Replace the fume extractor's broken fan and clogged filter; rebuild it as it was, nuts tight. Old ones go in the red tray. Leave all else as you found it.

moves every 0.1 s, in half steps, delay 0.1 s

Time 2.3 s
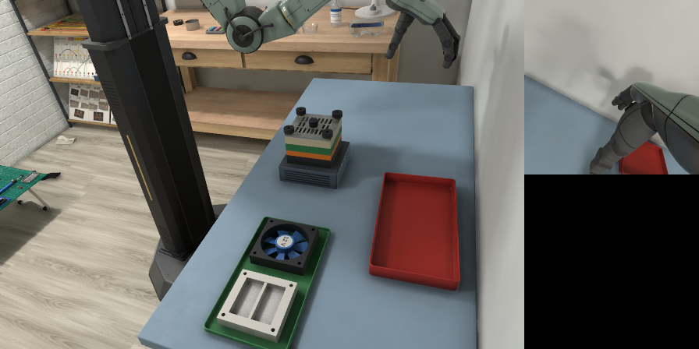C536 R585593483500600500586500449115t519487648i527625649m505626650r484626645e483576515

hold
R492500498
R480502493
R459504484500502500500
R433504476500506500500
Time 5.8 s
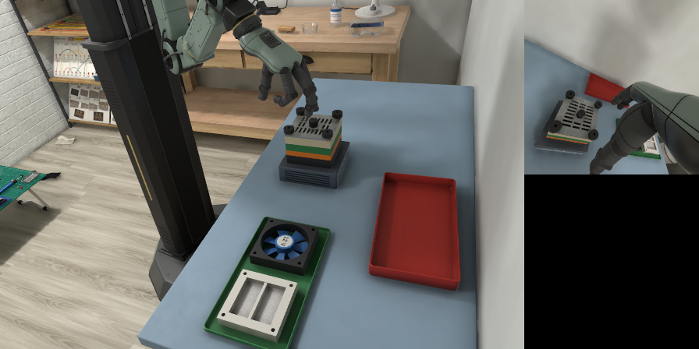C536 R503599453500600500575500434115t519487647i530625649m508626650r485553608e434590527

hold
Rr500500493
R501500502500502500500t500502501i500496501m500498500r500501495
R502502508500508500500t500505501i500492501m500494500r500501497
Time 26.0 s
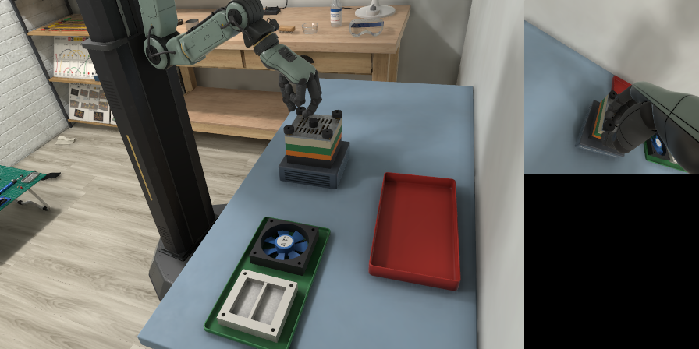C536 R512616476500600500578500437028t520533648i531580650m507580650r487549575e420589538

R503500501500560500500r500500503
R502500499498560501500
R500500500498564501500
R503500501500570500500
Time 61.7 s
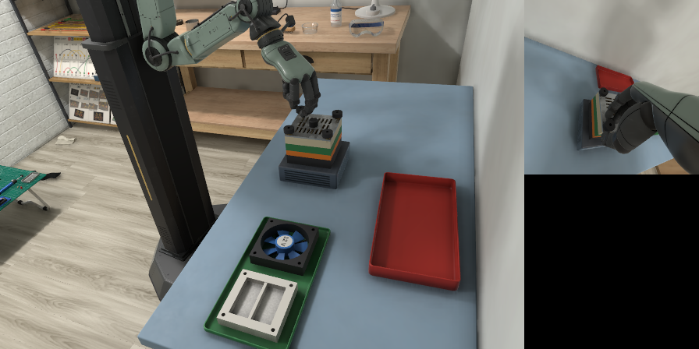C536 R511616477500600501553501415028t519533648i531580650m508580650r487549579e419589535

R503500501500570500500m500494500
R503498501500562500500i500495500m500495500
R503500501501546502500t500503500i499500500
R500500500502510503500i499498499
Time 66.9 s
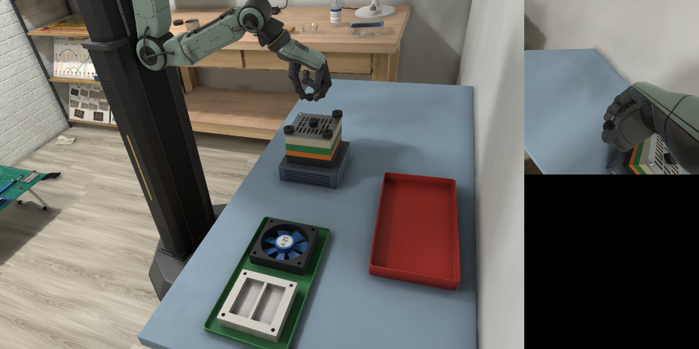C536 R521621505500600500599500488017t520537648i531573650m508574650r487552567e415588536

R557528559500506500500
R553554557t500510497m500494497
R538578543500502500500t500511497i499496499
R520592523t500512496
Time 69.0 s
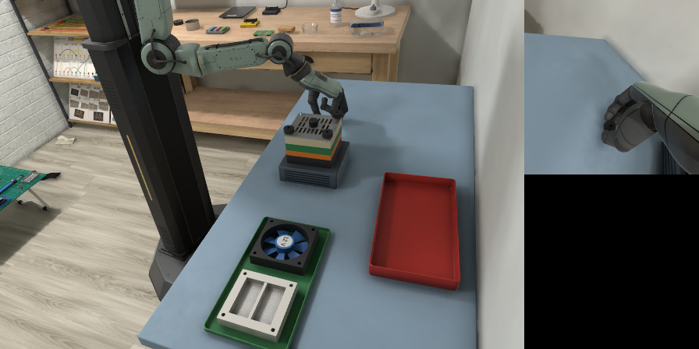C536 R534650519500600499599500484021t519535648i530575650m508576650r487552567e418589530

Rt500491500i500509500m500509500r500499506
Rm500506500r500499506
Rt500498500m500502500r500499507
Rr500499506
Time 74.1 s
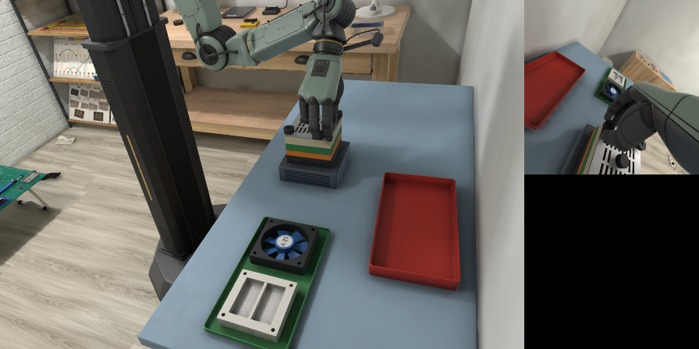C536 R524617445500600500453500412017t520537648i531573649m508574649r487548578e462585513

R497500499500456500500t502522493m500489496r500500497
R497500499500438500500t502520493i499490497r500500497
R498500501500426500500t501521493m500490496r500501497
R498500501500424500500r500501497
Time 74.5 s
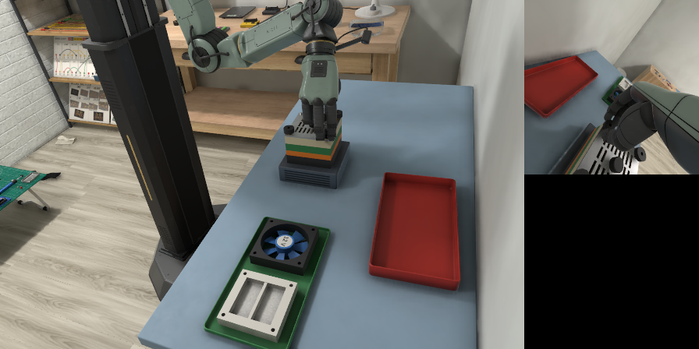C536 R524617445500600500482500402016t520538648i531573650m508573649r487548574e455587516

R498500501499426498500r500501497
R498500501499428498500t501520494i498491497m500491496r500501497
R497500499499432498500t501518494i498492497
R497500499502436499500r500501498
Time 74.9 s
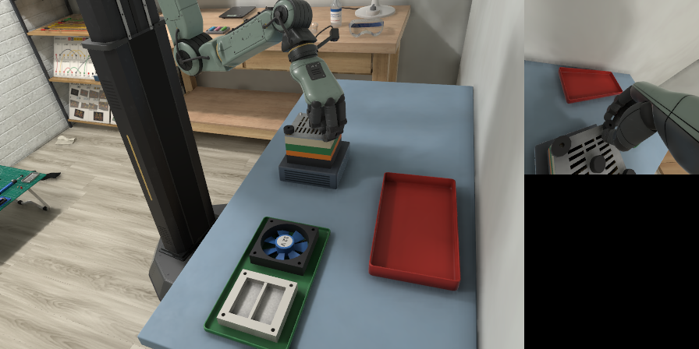C536 R524617446500600500537500407016t520538648i531573650m508573649r487550569e444589520

R498500501502436499500t501517495m500492497r500502499
R500500500500436500500m500491496
R498500501500434500500t501518494
R498500501502434499500
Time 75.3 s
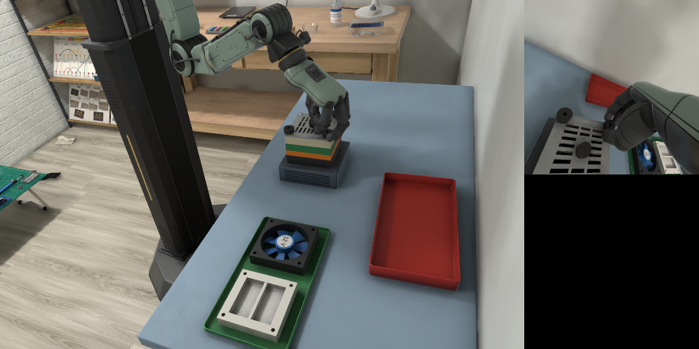C536 R524617445499600500577500436016t520538648i531573649m508574649r487552568e442589519

R497500499502432499500
R497500499502428499500
R499500498502426499500t501519494i498490497m499489496
R500500500501420502500
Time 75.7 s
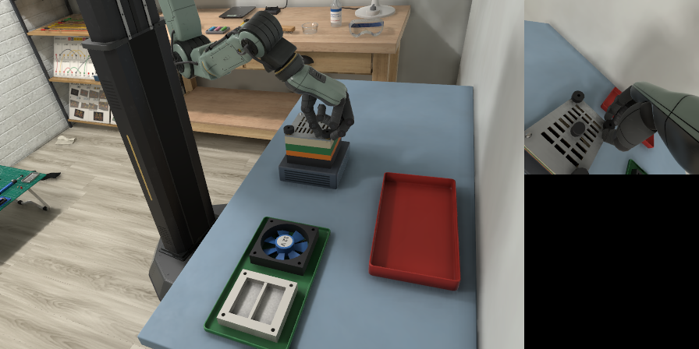C536 R524617445500600499599500483016t520538648i531573649m509574649r487552568e445588511

R500500500501414502500t501517495i499492498m499491497
R499500498503422501500t500507498i500496499m500496498
R499500498503438501500t501500500i500501500m501500500
R500500500500478500500t500499500m501501500
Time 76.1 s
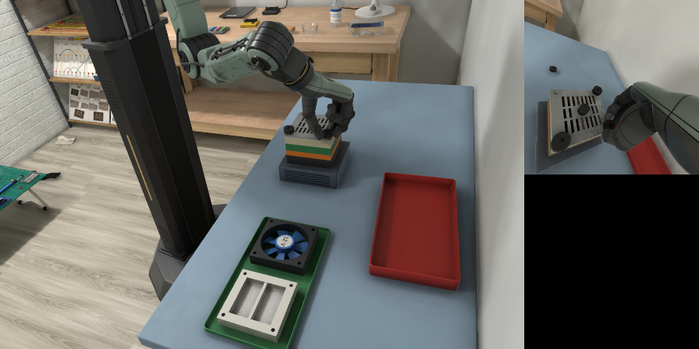C536 R524617445500600500590500543017t519538648i531573650m508574650r487552568e453583497

R498500501500526500500i500501500m500501500
R498500501500562500500t499500500i500501500m500501500
R498500501500580500500t500498500i500502500m500502500
R499500503500584500500t500497500i500503500m500503500
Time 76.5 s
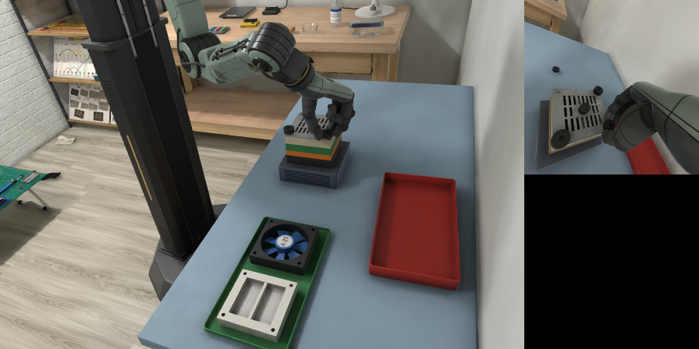C536 R524617445500600500594500534020t519536648i531575650m508577650r487552568e452584499

R501500502498580501500m500503499
R500500500498576501500m500501500
R500498500497572499500t500499500i500501500m500501500r500498505
R501498502497568499500i500501500r500499506
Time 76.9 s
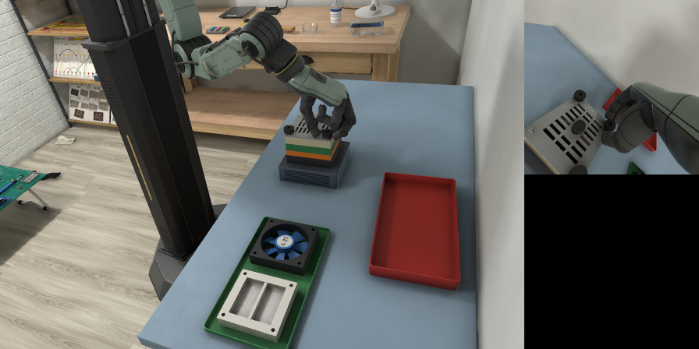C536 R524617445499600501597501474026t519534648i531578650m509580649r487552568e445588512

R503498501497566499500t500499500i500501500r500499506
R502498499497566499500i500501500r500499506
R502498499497566499500r500498505
R501500502498566501500t500501500i500498500m500498500r500498504
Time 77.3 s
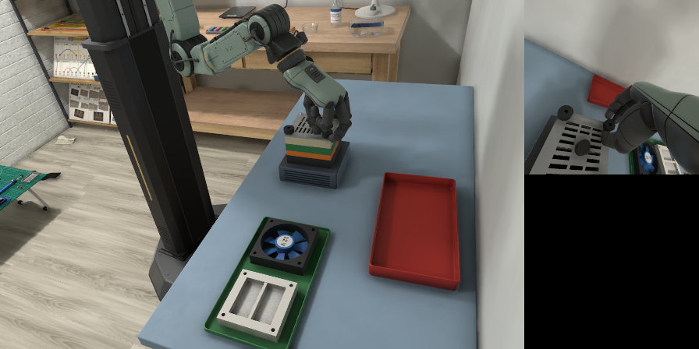C536 R524617445500600501572500430028t519533648i531579650m509580650r487550575e442589520

R501500502498566501500t500504500i500496500m500495500r500499502
R503498501497564499500i500496500
R502498499500558500500i500495500m500495500
R502498499500542500500t500503501i500501500m499500500
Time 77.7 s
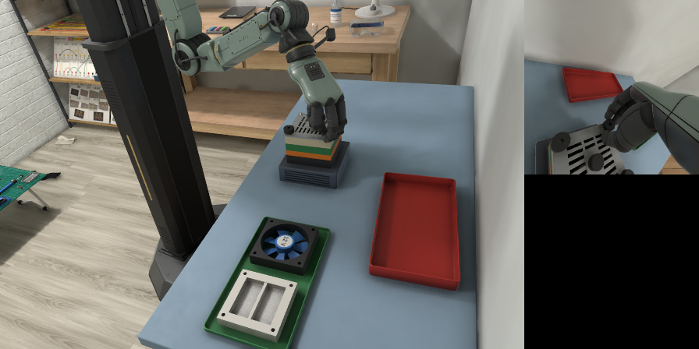C536 R524617446501600500530500404021t519536648i531577650m509576650r487548579e444589520

R500500500498504501500i500501500
R500500500499466503500t501506499i499496499m500496499
R497498499500444500500t502517494i498489497m500490496r500500497
R497500499500436500500t502522491i498487496m500488495r500500496
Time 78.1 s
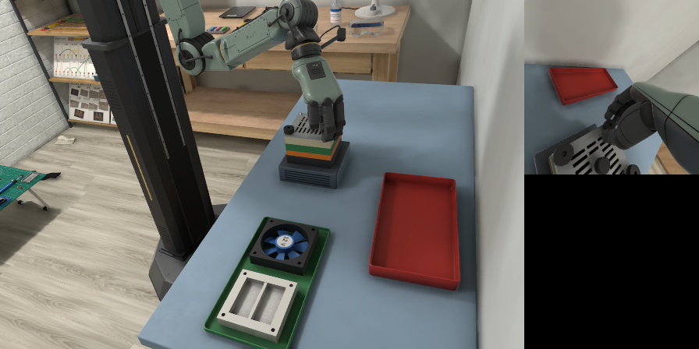C536 R524617446500600500524500403018t520538649i531576650m508575650r487548579e446589520

R499498498500434500500t500518493i499490497m499491496
R499498498502434499500t500517494i499489497m499490497r500500497
R500498500501434497500t500518494r500500497
R500498500499434498500r500500497
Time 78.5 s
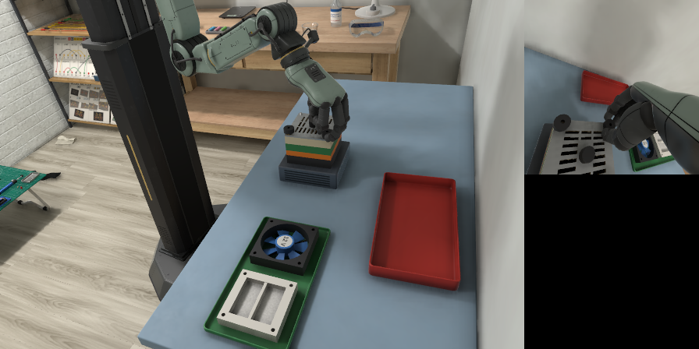C536 R524617445499600500567501426014t521539648i531574650m507573649r487548575e442589520

R497498499500432500500t500516495i498491498m500492497r500501497
R499498498502430499500t499514496i498492498m500493497r500501497
R500498500502428499500t499512497i498493498r500501497
R497498499500426500500t499511497i499494498m501495498r500501497
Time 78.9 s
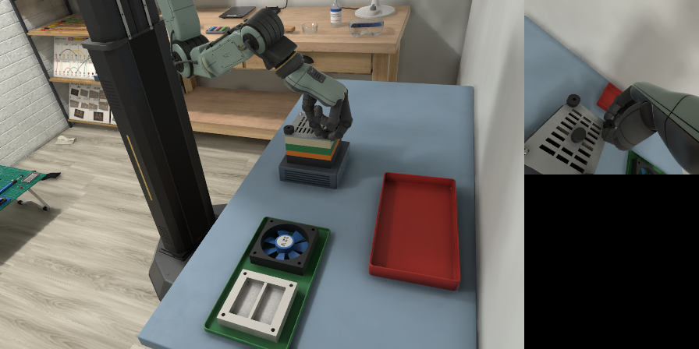C536 R524617445500600500595500469015t520539648i531573650m507572650r487549571e444588514

R499500498501422502500t499509497i499495498
R499500498503416501500t499507498i500496499m500496499r500502499
R499498498503422501500t500504499i500498499m500498499r500501500
R499498498501434502500t500501500i500500501m499500500r500499501
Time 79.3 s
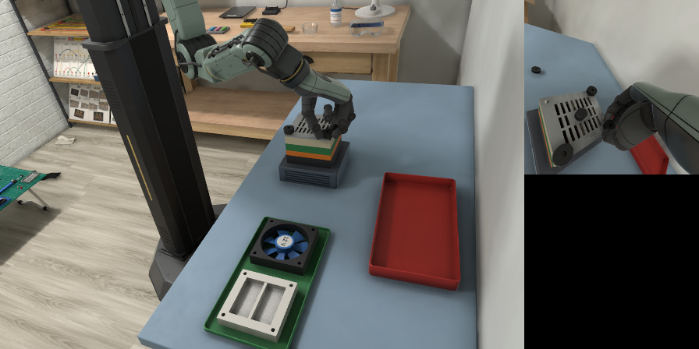C536 R524617445501600499596500528016t519538648i531573650m508573650r487551568e451585501

R500498500501470502500t501500500i499501500
R498500501501518502500t500499500m500501500
R498500501501556502500i500501500
R498500501500576500500t500499500i500501500m500502500
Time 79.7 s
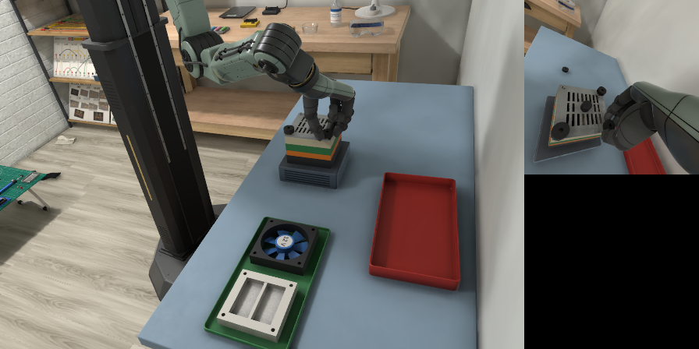C536 R524617445500600500588500548019t520537649i531575650m507574650r487550569e454582495

R498500501500582500500t500496500i500505500m500505500
R501500502500580500500t500495500i500506499m500506499r500499505
R501500502497578499500t500497500r500499507
R501502502497572499500i500501500m501501500r500499507
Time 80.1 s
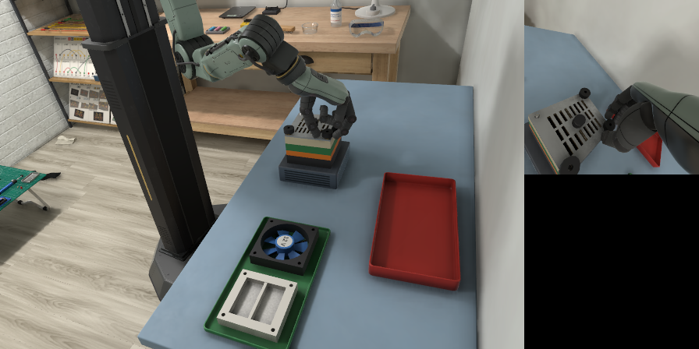C536 R524616445500600501600500490027t520533649i531579650m507579650r487549570e447587509

R499500503498568501500r500500505
R501500502498566501500r500500504
R501500502497566499500
R500500500498566501500
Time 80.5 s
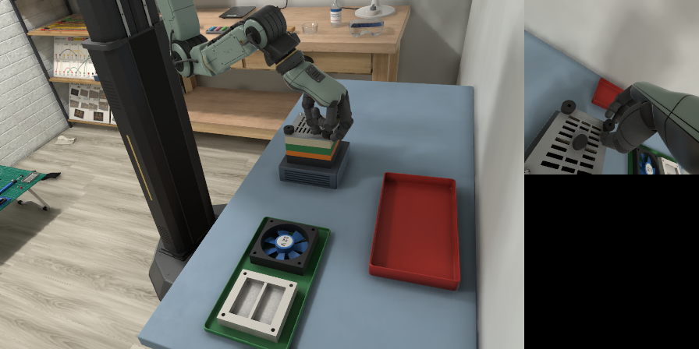C536 R524616445500600501581500441029t520532649i531581650m508581650r487548578e442589518

R501500502498564501500
R503500501498562501500
R503502501500566500500
R503502501500570500500
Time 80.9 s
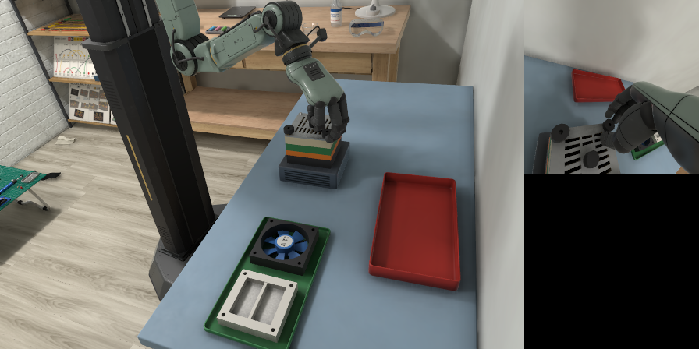C536 R524616445500600500543500410029t520532649i531580650m508581650r487548580e443589521

R503500501499572503500
R502500499501576502500
R502500499501576502500t500502500i500497500m500497500
R503500501501566502500t500505500i500495500m500495500
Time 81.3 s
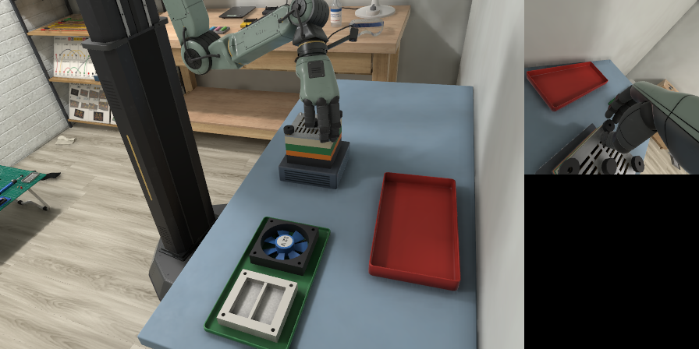C536 R524616445501600500489500401029t520532649i531580650m508581650r487548580e452588517

R503498501501548502500i500495500m500495500
R500500500502524503500t500504500i500495500m500495500
Rt499500500i500499500m500499500
Rt501510497i499496498m499496498r500500498
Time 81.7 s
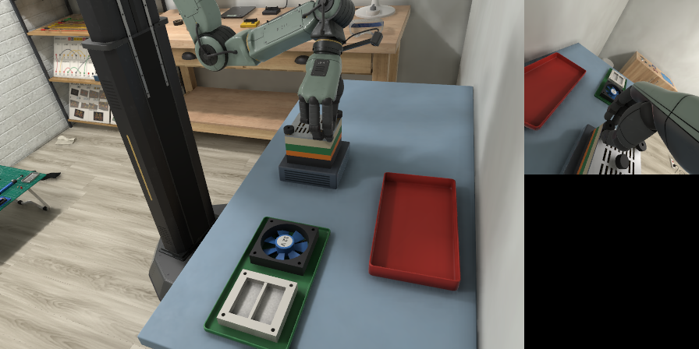C536 R524616445500600499454500411020t520536649i531575650m508575650r487548580e462585513

R499500503500500500500t502520494i498491497m499492496r500500496
Rt502523492i498489496m499490495
Rt502523492i498488496r500500496
R499498498500494500500i498487496m500490496r500500497
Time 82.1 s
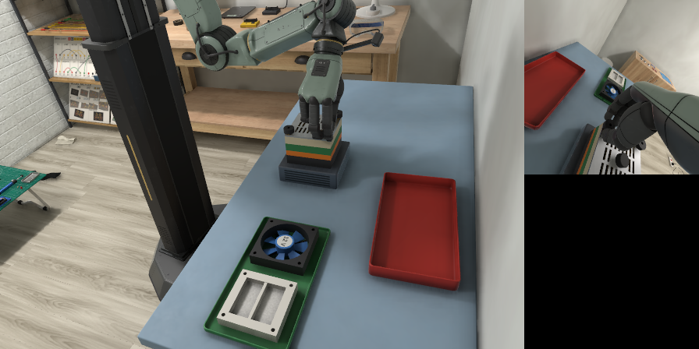C536 R524617446500600499453500412015t520539648i531574650m508573649r487548576e462585513

R499498498500474500500r500500497
R497498499500452500500t502521493r500501497
R497500499500434500500t501520493i498489496m500492497r500501497
R498500501500424500500t500519494i498489497r500501497
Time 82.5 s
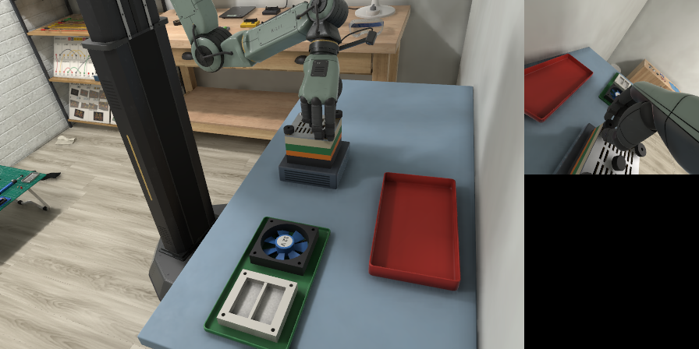C536 R524617446500600500471500404015t520539648i531574650m508572649r487549572e457586515

R498498501500424500500t500518494i499490497m500494498r500501497
R498500501499428498500t500516495i499490497
R499500498501430497500t499514496i498491497m500494498r500502499
R500500500502434499500m500495498r499502499
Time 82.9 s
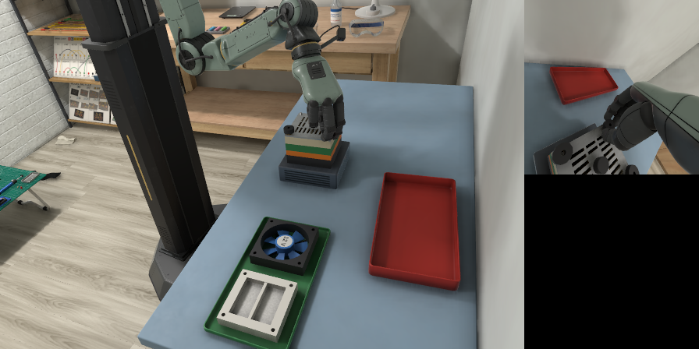C536 R524617446499600500527500404015t520539648i531574650m508572649r487550568e445589520

R500500500500436500500t499513496i498492498
R498500501499434498500t499512496
R498500501501434497500
R498500501502436499500i499493497m500496498
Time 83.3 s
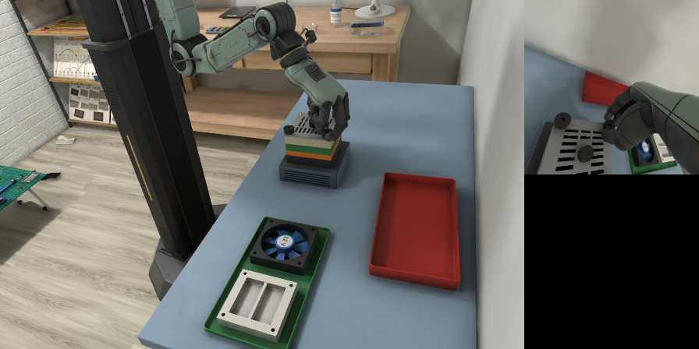C536 R524616445500600499570500429016t520539648i531574650m508573649r486552567e442589520

R499500498502436499500t500511497
R499500498500432500500m500495498
R500500500500428500500t501515496i499491498m500493498
R500500500501422502500t501518494i498489497m499492497
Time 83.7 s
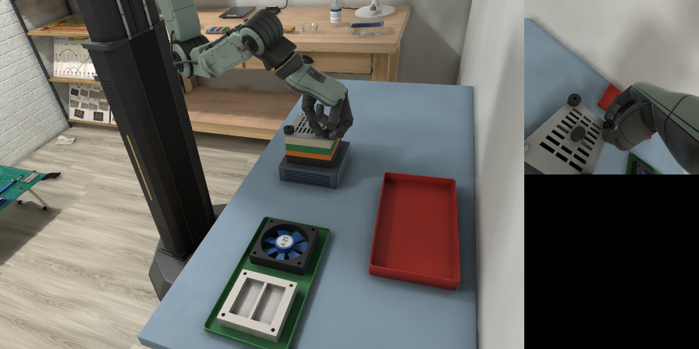C536 R524617445500600499596500472016t519539648i531574649m508573649r486552567e444588514

R499500498501416502500i498490497
R499500498503416501500t501513496i499493498m500494498
R500498500503426501500t500504499i500498499m501498499
R500498500500444500500t500499500i500501500m501500500
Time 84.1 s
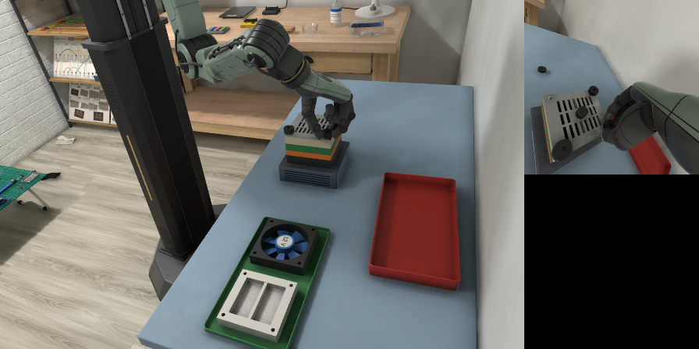C536 R524616445500600500594500533015t519539648i531574650m507573649r486552567e452584499

R498500501500490500500m500501500
R498500501501538502500t500499500i500501500m500501500
R498500501501568502500i500501500m500502500
R499500503500582500500t500497500i500503500m500503500
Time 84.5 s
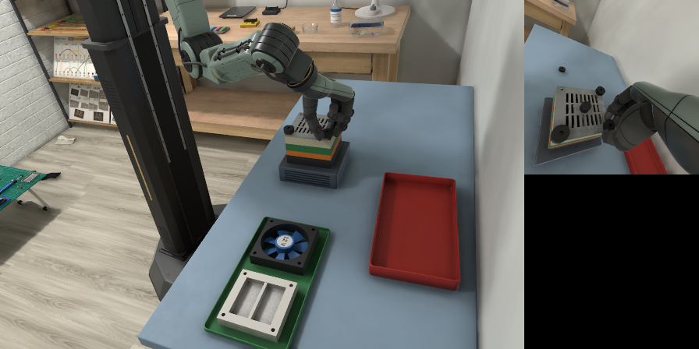C536 R524616445500600500591500543019t519537648i531575650m508575650r486552567e453583497

R499500503499582498500t500496500i500504500m500504500
R500500500497580499500t500497500i500503500
R500500500498576501500t500499500
R501498502497572499500m500501500r500498504
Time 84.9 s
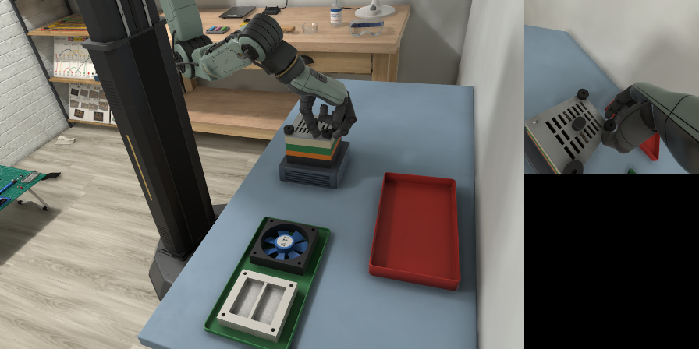C536 R524617445500600501599500483027t519533648i531579650m508579650r486552567e446588511

R503498501497568499500t500499500r501497508
R502498499497566499500r501497508
R500500500497566499500r500499506
R501500502498566501500r500500504
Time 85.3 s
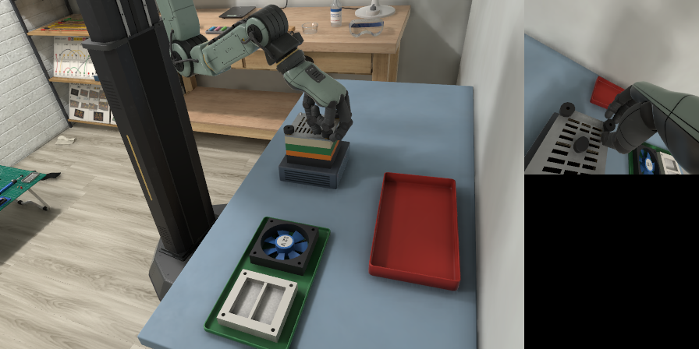C536 R524616445500600501577500436028t519533648i531580650m508580650r487549575e442589519

R501498502498564501500i499501500r500500503
R502498499498564501500
R502500499500568500500
R503500501500572500500i500499500m500499500r500500501
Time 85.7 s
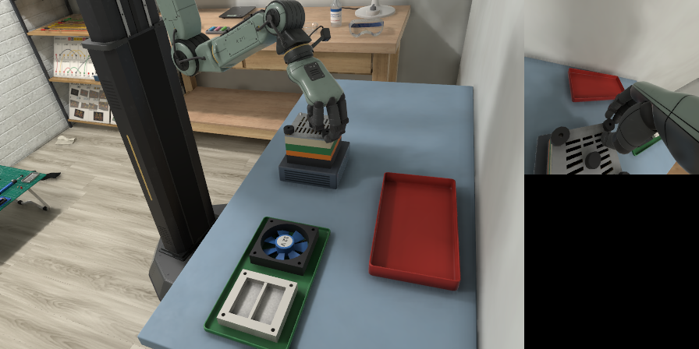C536 R524616446500600500537500407029t519532648i530580650m508580650r487549579e444589520

R503498501498576501500t500503500i500495500m500496500
R503500501499578503500m500495500
R502500499501570502500t500503500i500495500m500495500
R502498499501558502500t500503501i501500500
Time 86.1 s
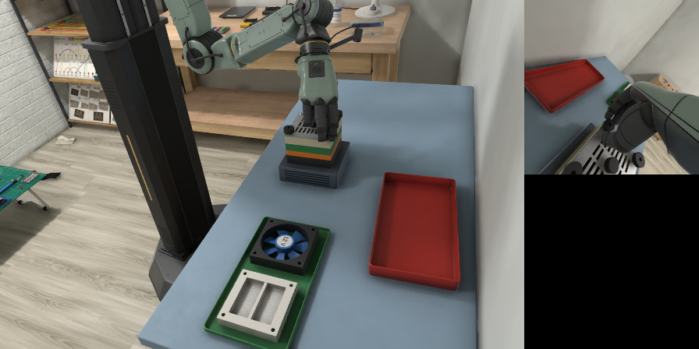C536 R524617446501600500481500402023t519534648i530577650m508577650r487549580e454587516

R500498500499522503500i500501500m500498500
R500498500499478503500t501500500i500498500
R498500501500444500500t502512496i499492498m500494497r500500498
R498500501502426499500t502519494i498489497m499491496r500500496
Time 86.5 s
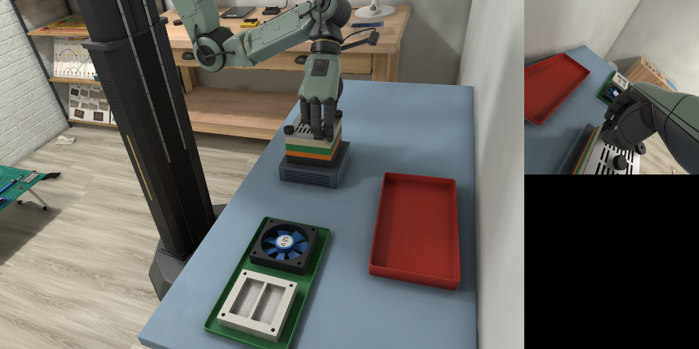C536 R524616446499600500465499406020t519536649i531576650m508574650r487549580e459586515

R498500501500422500500t501519494i498489497m499491496
R500498500499426498500t500519493i498488496m499491496r500500496
R500498500499428498500t500517494i499489496m500492497r500500497
R498498501499432498500t500516495i499490497m500493497r500500497
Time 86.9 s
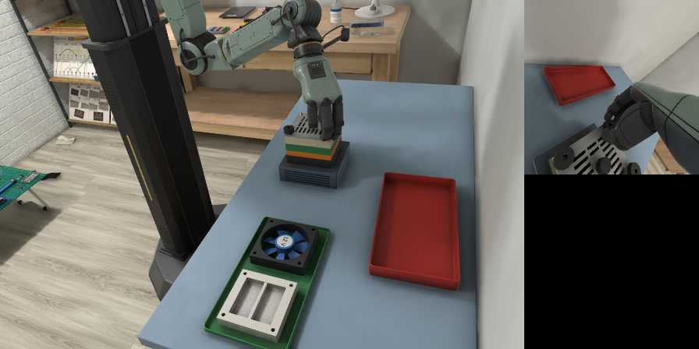C536 R524617446499600500520500402015t521539648i531574650m507572649r487549575e447589519

R498498501501434497500r500501497
R500498500502436499500
R500498500500436500500t499514495i498491497r500501497
R500498500499434498500t499513496i498492497m500494497r500501497
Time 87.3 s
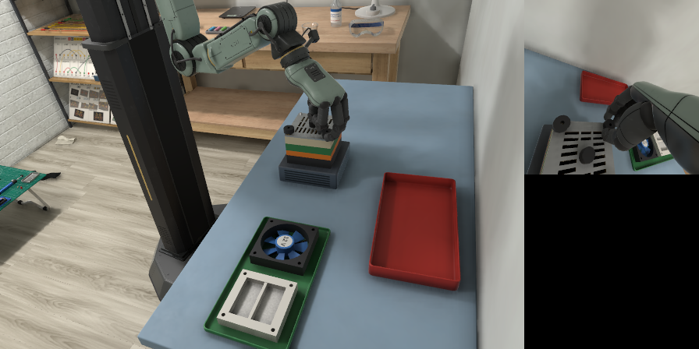C536 R524617445500600500566500424014t521539648i531574650m507572649r487550572e442589520

R498498501501434497500r500501497
R497498499502434499500m500494498r500501498
R499498498501430502500
R500498500500426500500t500515495i498491497m500492497r500501499
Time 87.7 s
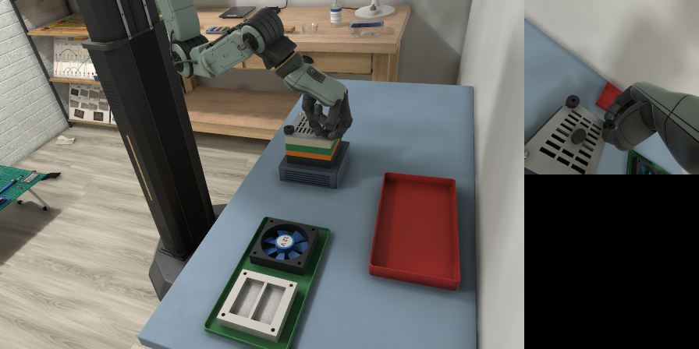C536 R524617445500600500594499466015t520539648i531574650m507572649r487551568e443589515

R500498500502420499500
R500498500503416501500
R499498498501420502500t500508498i500495499m500496499
R500498500500430500500t501500500i501500500m500499500
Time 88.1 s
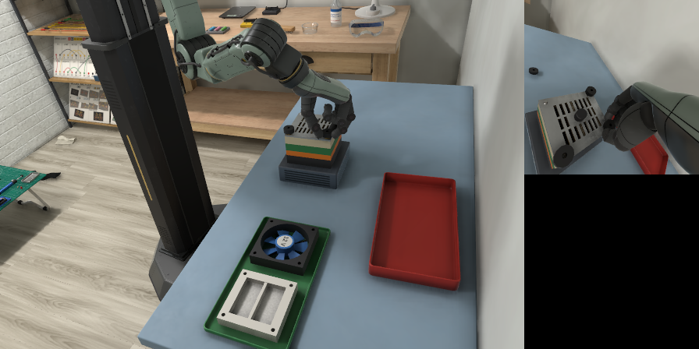C536 R524617445501600500597500525015t520539648i530574649m507572649r486552567e451585501

Rt500499500m500501500
R498498501501516502500i499501500
R498500501501556502500t499500500i499501500m500502500
R498500501500576500500t500499500i499502500
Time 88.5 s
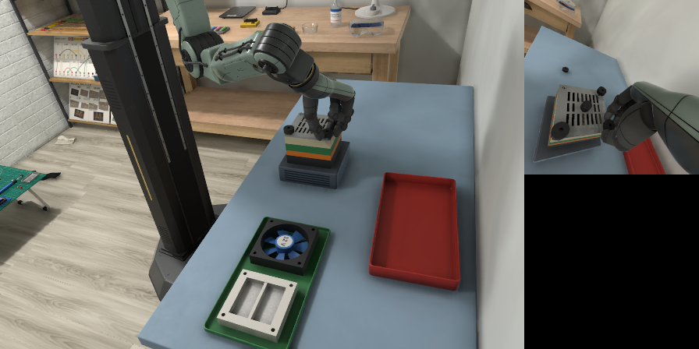C536 R524616445500600500588500548018t520537648i531575650m507573649r486552567e454582495

R499500503500582500500t500496500i500504500m500504500
R499500503500582500500m500503499
R500500500497578499500t500499500i500502500m500502499
R500500500497574499500
